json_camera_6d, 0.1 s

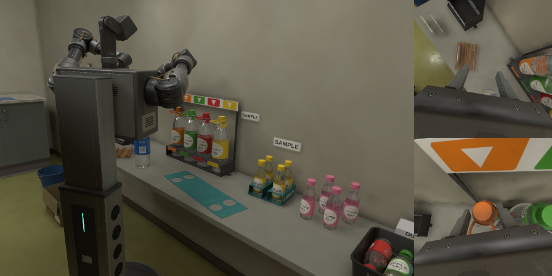R -185 -194 1803, 27 63 73, 87 16 -46, 58. L -475 -214 1706, -3 72 70, 100 4 0, 60. Base. Camera 629, 4 -96 -27
{"right": {"position": [-0.185, -0.194, 1.803], "rotation": [0.404, -0.760, 0.509, 0.875, 0.158, -0.458], "gripper": 0.058}, "left": {"position": [-0.475, -0.214, 1.706], "rotation": [0.027, -0.695, 0.719, 0.999, 0.037, -0.002], "gripper": 0.060}, "base": [0.000, 0.000, 0.000]}

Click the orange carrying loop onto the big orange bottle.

{"right": {"position": [-0.185, -0.194, 1.803], "rotation": [0.404, -0.760, 0.509, 0.875, 0.159, -0.457], "gripper": 0.064}, "left": {"position": [-0.475, -0.214, 1.706], "rotation": [0.027, -0.695, 0.719, 0.999, 0.038, -0.002], "gripper": 0.060}, "base": [0.000, 0.000, 0.000]}
